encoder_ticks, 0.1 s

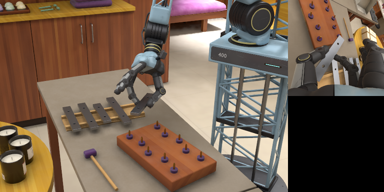R joints 35 29 -1 140 -64 -46 66, 595 -158 125, 73 28 -63, 63 -62 46, 101, tips 0 -34 176, 30 90 178, 0 90 178, -30 3 173. Torso joints 538. Camera 1542 512 682, -74 -52 -43, -57 82 0
2441,2377,2040,3644,1318,1524,2799,101,0,-34,176,30,90,178,0,90,178,-30,3,173,538

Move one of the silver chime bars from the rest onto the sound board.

2373,2367,2053,3673,1525,1539,2751,90,0,-31,176,30,90,178,0,90,178,-30,-13,164,538
